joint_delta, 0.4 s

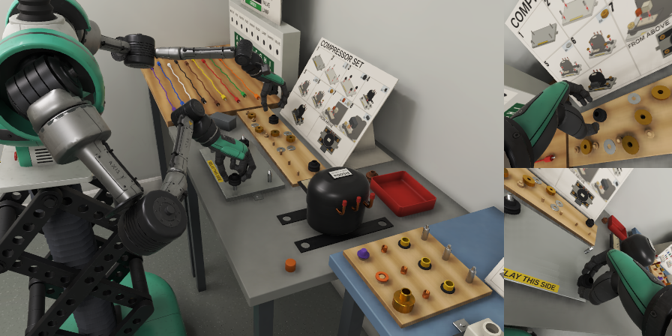R joints 34 39 -58 127 8 -96 71, 412 -107 853, 0 -5 -100, 98 -17 1, 26, tips 16 25 124, 24 64 125, 6 68 125, -10 43 56, -22 42 51. L joints 62 33 -56 73 35 -66 44, 662 216 877, -1 0 -100, -99 -15 1, 45, tips 15 -17 125, 24 -77 125, 6 -77 125, -10 -40 66, -22 -39 60. Torso joints 276. Base. Camera 127 -993 1485, 30 78 -55, 93 -36 -1

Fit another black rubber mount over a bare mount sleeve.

R500500500500500500500485t499508498i499495499m500496499r500500500l500500500 L503496500490496501502500t500500500i500500500m500500500r500499499l500500501 B500500500
